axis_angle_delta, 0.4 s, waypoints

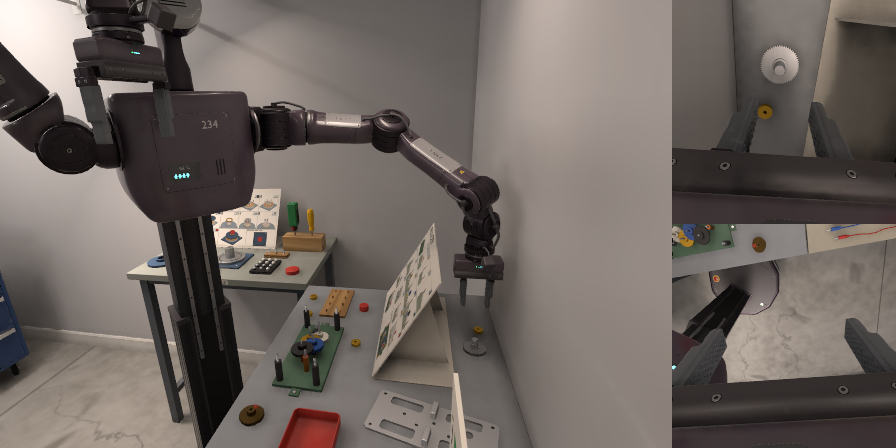R 333 -135 606, 0 0 -100, 59 -81 0, 110. L 496 525 139, -1 0 -100, -76 -65 1, 47. Base. Camera 962 -231 622, -78 56 -30, 60 80 -5

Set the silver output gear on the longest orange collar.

right position: 0.0 0.0 0.0; rotation: 0.79 0.62 0.03 0.1
left position: 0.1 -0.5 -8.3; rotation: 0.18 -0.95 0.24 0.2
base: 0.0 0.0 0.0
